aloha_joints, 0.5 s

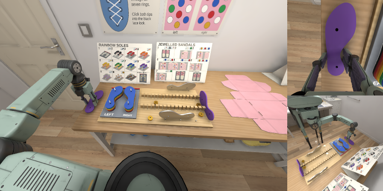R joints -89 96 83 92 83 97 -8, 627 365 28, 0 0 -100, 7 -100 0, 46. Torso joints 584. Base. Head 3 45. Camera 238 4 496, 71 4 -71, 5 -100 0
[-1.552, 1.684, 1.447, 1.611, 1.452, 1.687, -0.143, 0.38, 0.584, 0.000, 0.000, 0.000, 0.051, 0.785]

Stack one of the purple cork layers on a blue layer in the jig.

[-1.521, 1.846, 1.362, 1.617, 1.280, 1.761, -0.194, 0.31, 0.584, 0.000, 0.000, 0.000, 0.050, 0.785]
